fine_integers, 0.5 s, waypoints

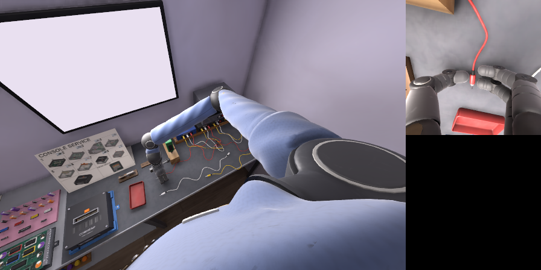R 576 45 3, -2 10 -100, -99 -13 0, 16, tips 0 -20 158, 15 18 159, -15 19 160. Base. Head -29 52. Camera 124 -40 927, 54 -30 -79, -48 -88 0
57618,4510,273,-23079,20335,1183,1613,0,-2027,15833,1517,1806,15892,-1517,1866,15989,0,0,0,-4991,9014

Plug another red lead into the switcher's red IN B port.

57671,4428,669,-22787,20548,1127,110,0,-1340,15833,1517,994,15992,-1517,953,15994,-2,0,0,-5015,8999
